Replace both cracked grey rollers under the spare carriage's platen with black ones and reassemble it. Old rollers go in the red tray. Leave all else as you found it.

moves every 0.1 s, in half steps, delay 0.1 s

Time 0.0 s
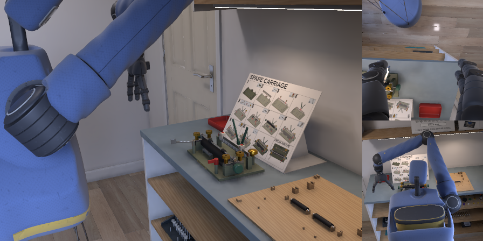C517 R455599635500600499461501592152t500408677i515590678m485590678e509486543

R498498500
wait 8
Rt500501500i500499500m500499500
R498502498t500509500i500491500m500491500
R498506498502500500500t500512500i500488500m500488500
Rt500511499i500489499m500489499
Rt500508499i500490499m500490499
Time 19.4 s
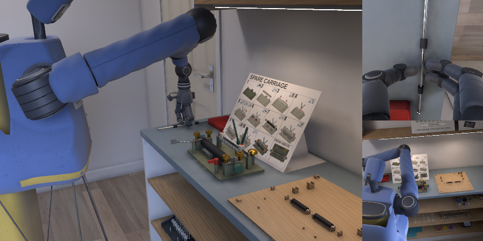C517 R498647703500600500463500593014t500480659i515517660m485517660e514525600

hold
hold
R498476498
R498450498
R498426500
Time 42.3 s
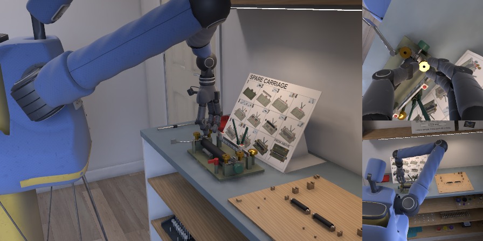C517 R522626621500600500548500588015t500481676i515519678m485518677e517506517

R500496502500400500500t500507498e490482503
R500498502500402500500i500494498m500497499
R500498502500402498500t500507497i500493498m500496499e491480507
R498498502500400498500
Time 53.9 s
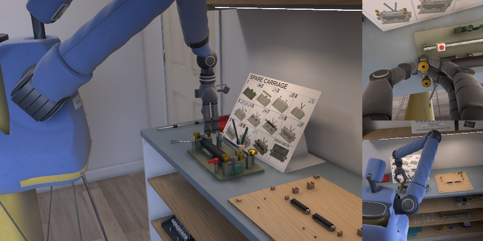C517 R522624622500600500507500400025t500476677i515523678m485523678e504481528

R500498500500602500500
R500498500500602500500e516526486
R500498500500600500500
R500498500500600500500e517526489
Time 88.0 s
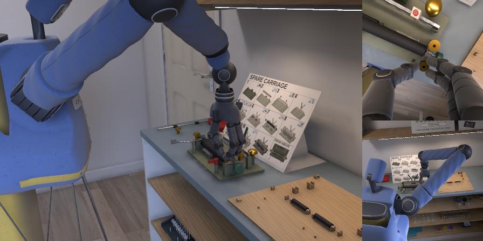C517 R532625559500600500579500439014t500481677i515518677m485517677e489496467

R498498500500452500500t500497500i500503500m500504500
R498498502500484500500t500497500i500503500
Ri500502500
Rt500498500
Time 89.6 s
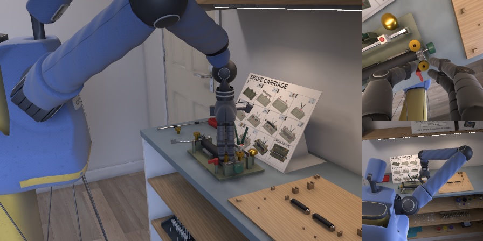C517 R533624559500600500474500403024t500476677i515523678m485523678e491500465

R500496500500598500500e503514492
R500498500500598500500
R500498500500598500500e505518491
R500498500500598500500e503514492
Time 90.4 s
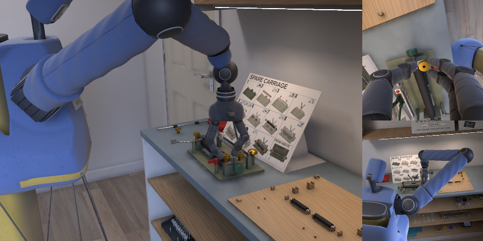C517 R534624558501600500401501512024t500476677i515523678m485523678e492506463

R496496499500598500500
R496496501500600500500e500512488
R496498501502598502500
R496498501502598502500e501516490
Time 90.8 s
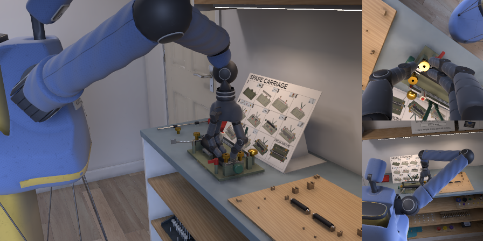C517 R534624558501600500426501568024t500476677i515523678m485523678e492507462

R496498499500598500500
R496496501498600500500e503512495
R494498503500600500500
R494498503500600500500e503514493
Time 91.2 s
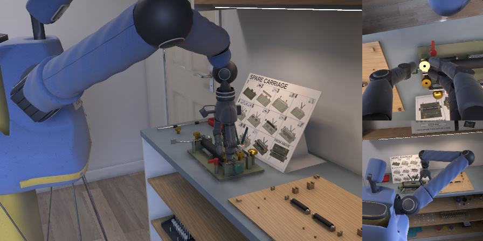C517 R533624557500600500489500599024t500476677i515523678m485523678e492510461

R494498501500598500500
R496498503500598500500e501510494
R496500503500600500500
R497500505500598500500t500503500i500498500m500497500e503514493
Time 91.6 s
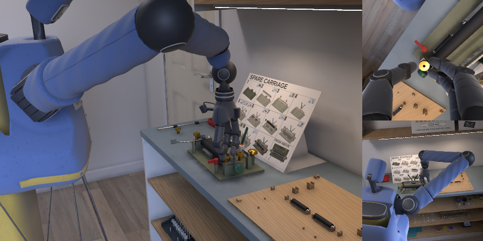C517 R533624558500600499564500577024t500476677i515523678m485523678e493512460

R497500505502598500500t500505500i500496500m500495500
R497502505502600500500t500505500m500495500e503514493
R496502503500584500500t500504500i500496500m500496500
R496498503500548500500t500502499i500501500m500499499
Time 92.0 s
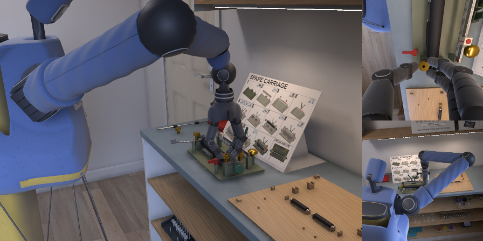C517 R532625558500600500598500520017t500480677i515519678m485518678e494514460

Rt500504498i500498499m500498499
Rt500506497i500497499m500496498
Rt500504498i500498499m500498499
R498498502500484500500t500503499
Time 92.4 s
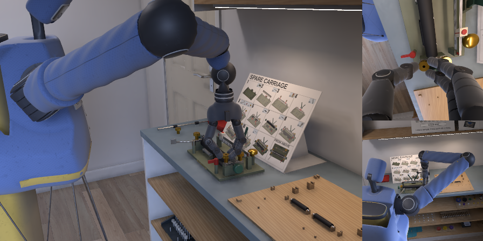C517 R532625558500600500599500514015t500481676i515519678m485517677e494515459

R498496502500448500500t500504499i500497499m500498500e498500498
R500496500500416500500
R500496500500402500500t500505498i500496499e494492499
R500496500500400498500t500506498m500497499
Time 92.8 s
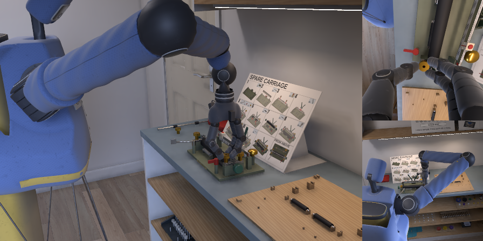C517 R532625558500600500580500560015t500481676i515519677m485517678e494513459

R500496500500402498500t500507498i500495499m500496499e496492501
R500498500498402500500
R500496502498402500500i500494498e498492502
R500498502500402498500m500495498
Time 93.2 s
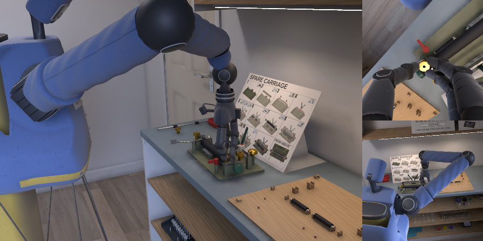C517 R533625557500600500522500598014t500482676i515519678m485517678e493511460

R498496502500400498500e496494499
R498496502500400500500
R500498502498400500500e499490504
R498498502498402500500
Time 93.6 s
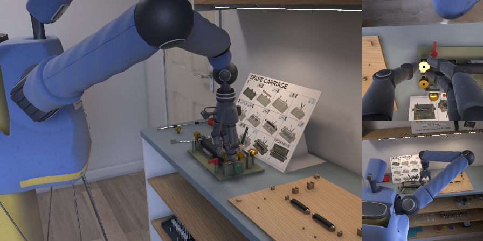C517 R533625558500600500460500592014t500482676i515519677m485517678e493510461

R498496502500402498500e496490503
R498498502500402498500
R498496502500400498500e499494504
R498498502500402500500
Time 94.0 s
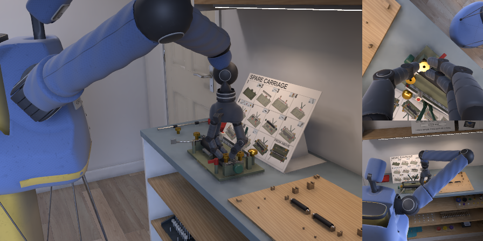C517 R534625558501600500406500535014t500482676i515519677m485517678e492507462

R498496502500402500500e497490505
R496498503498402500500
R496496503498402498500
R496496503500402498500e496492501
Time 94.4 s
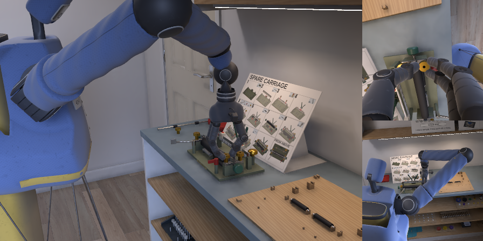C517 R534625559500600500406500466014t500482676i515519677m485517678e492504464

R496498501500400500500
R496498501500400500500e495488505
R496498503500400500500
R496496503500402498500
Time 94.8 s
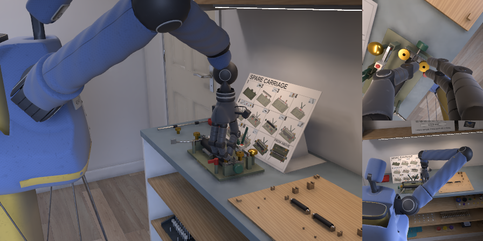C517 R533625559500600500452500412014t500481677i515518677m485517677e491501465

R498496500500402498500e496490503
R496496501500402498500
R496496501500400498500e494488503
R496498501500400500500
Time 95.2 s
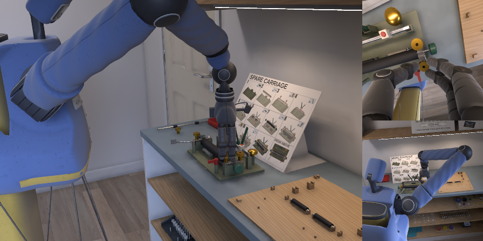C517 R533625559500600500512500401014t500481677i515518677m485517677e490499466

R496498501500402500500e494490503
R498498500500402500500t500505498i500497499m500498499
R498496500500402498500t500501500i500499500m500499500
R496498501500404498500t500499500i500501500m500501500e497492507
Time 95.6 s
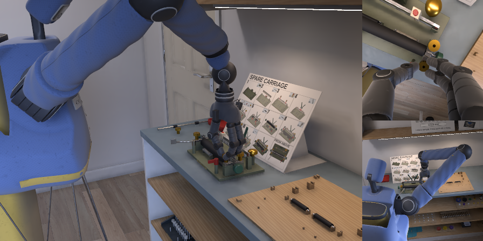C517 R532625559500600500574500433014t500481677i515518677m485517677e489497467

R496498501500432498500t500498500i500503500m500503500
R498496502500470500500t500496500i500504500m500504500
hold
Ri500501500m500502500
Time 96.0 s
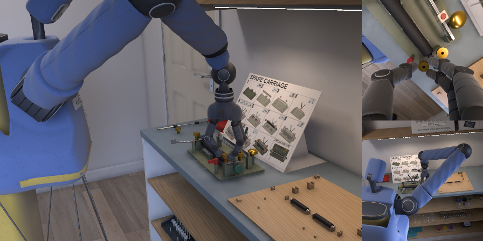C517 R532625558500600500594500467021t500477677i515521677m485520677e488495468

R496498501500504500500m500502500
R496496503500534500500i500500501m500502500
R496494503500572500500i500501501e503512495
R499494504498596500500
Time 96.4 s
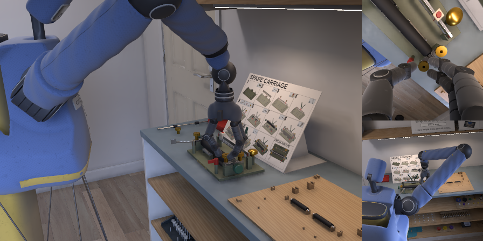C517 R532625558500600500583500444024t500476677i515522678m485522678e489496467

R501494504500600500500
R501494504500602500500e505516491
R498496500500600500500
R498496502500600500500e505514495
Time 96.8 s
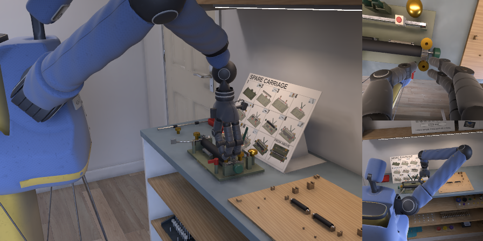C517 R533624559500600500533500406024t500476677i515523678m485522678e489498466

R500498502500600500500
R502498502500602500500e505516493
R500498502500600500500
R500496500500602500500e505516491
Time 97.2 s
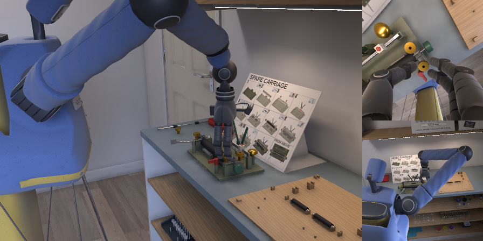C517 R533624559500600500454500411024t500476677i515523678m485522678e491501465

R500496500500600500500
R500498500500600500500e503516490
R498498500500600500500
R498498498500602500500e503516490
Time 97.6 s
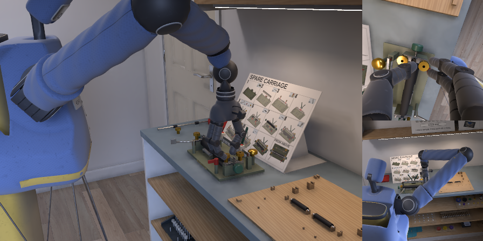C517 R534624558500600500410500456024t500476677i515523678m485522678e491503464

R498498498500602500500
R498498500500600500500e503514492
R498498500500600500500
R498496498500602500500e501516490
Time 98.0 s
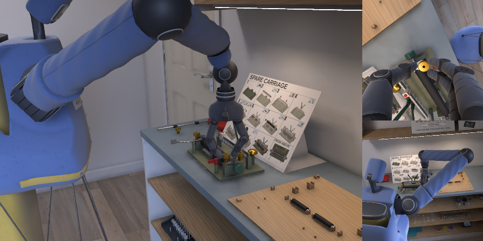C517 R534624558501600500404501526024t500476677i515523678m485522678e492506463

R496498499500602502500
R496498501500600502500e503514492
R496498501500600500500
R496496501500602500500e501512492
